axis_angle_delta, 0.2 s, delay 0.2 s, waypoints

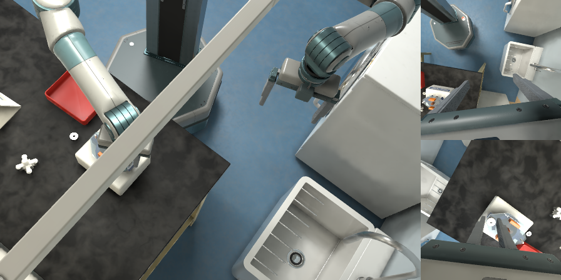R 707 132 131, 0 0 -100, 14 -99 0, 33. L 503 489 335, 1 0 -100, 0 100 0, 128. Camera 1070 331 1282, -40 0 -92, -30 94 13

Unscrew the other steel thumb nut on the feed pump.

right position: 0.0 0.0 -0.1; rotation: 0.00 0.00 -1.00 59.9; gripper: 3.4
left position: 0.0 0.0 0.0; rotation: 0.04 0.99 0.13 0.4
